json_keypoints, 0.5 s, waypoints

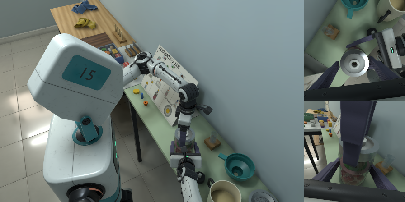R 451 109 87, 21 87 -45, 97 -23 0, 96. L 450 106 169, 0 0 -100, -45 -89 0, 104. Base. Camera 224 -529 1035, 9 71 -70, 98 -17 -4
{"right": {"points": [425.6, 4.3, 140.2, 394.4, 122.0, 86.4, 506.8, 95.3, 86.7]}, "left": {"points": [450.1, 105.1, 289.4, 422.4, 50.0, 169.1, 478.1, 161.2, 169.7]}, "base": [0.0, 0.0, 0.000]}

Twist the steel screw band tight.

{"right": {"points": [425.1, 4.4, 140.4, 398.7, 120.9, 86.4, 501.4, 96.5, 86.7]}, "left": {"points": [451.0, 105.9, 289.7, 467.8, 67.1, 169.7, 433.5, 144.2, 169.6]}, "base": [0.1, 0.1, 0.000]}
